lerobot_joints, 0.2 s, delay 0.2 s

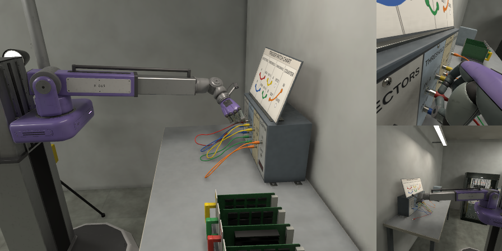R joints -13 83 241 -55 -70 121, 867 28 128, 50 -12 -86, 5 -98 17, 0, tips 16 38 104, 19 56 104, 7 33 70, -8 28 64, -17 31 57. Torso joints 704. Base. Camera 639 -1113 589, -2 93 -37, 100 0 -5
{"j1.pos": -12.9, "j2.pos": 82.8, "j3.pos": 241.5, "j4.pos": -54.8, "j5.pos": -70.3, "j6.pos": 121.4, "grip.pos": 0, "thumb_x.pos": 15.5, "thumb_y.pos": 38.4, "thumb_z.pos": 104.3, "index_x.pos": 19.1, "index_y.pos": 56.3, "index_z.pos": 104.1, "middle_x.pos": 6.7, "middle_y.pos": 32.6, "middle_z.pos": 69.7, "ring_x.pos": -8.1, "ring_y.pos": 28.5, "ring_z.pos": 64.4, "little_x.pos": -16.9, "little_y.pos": 30.7, "little_z.pos": 56.5, "t1.pos": 703.9, "forward.pos": 0.0, "left.pos": 0.0, "turn_left.pos": 0.0}

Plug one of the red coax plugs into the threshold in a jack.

{"j1.pos": -12.9, "j2.pos": 83.1, "j3.pos": 252.7, "j4.pos": -54.8, "j5.pos": -70.2, "j6.pos": 121.1, "grip.pos": 0, "thumb_x.pos": 20.3, "thumb_y.pos": 61.0, "thumb_z.pos": 82.5, "index_x.pos": 24.5, "index_y.pos": 34.8, "index_z.pos": 87.3, "middle_x.pos": 6.6, "middle_y.pos": 32.8, "middle_z.pos": 69.4, "ring_x.pos": -8.5, "ring_y.pos": 28.7, "ring_z.pos": 62.8, "little_x.pos": -15.9, "little_y.pos": 30.7, "little_z.pos": 58.0, "t1.pos": 704.1, "forward.pos": 0.1, "left.pos": 0.0, "turn_left.pos": 0.0}
